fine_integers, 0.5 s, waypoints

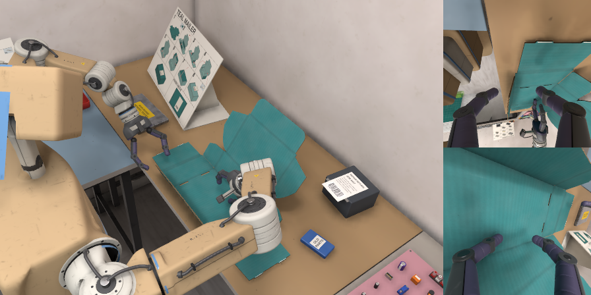R 505 -17 36, 6 59 -81, -2 81 59, 50, tips 0 -33 145, 0 34 147. L 402 211 55, 14 -63 -77, 99 6 13, 65, tips 0 41 146, 0 -41 147. Base. Camera -59 -659 1019, 47 56 -68, 78 -62 3
50451,-1657,3575,26,29285,9520,5031,0,-3281,14512,0,3410,14671,40231,21051,5495,17669,17836,-4959,6537,0,4107,14571,0,-4091,14659,0,0,0

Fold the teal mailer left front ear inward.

50156,-1836,2656,104,29374,9563,7088,0,-5291,14713,0,3472,14642,41154,19469,3089,19201,17993,-6323,6513,0,4120,14571,0,-4027,14633,-4,3,0
